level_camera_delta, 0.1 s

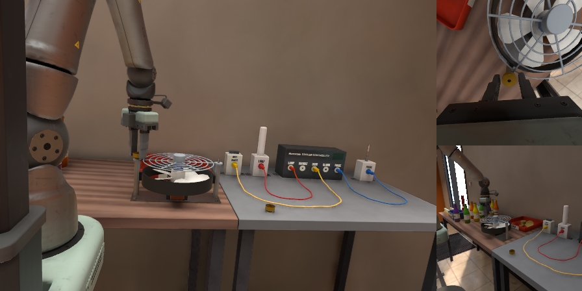R -211 200 841, 0 100 0, 77 0 -64, 35. Base. Camera 1130, 2 18 98, 100 -9 0

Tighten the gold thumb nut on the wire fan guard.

R500500500500501500465 B500500500
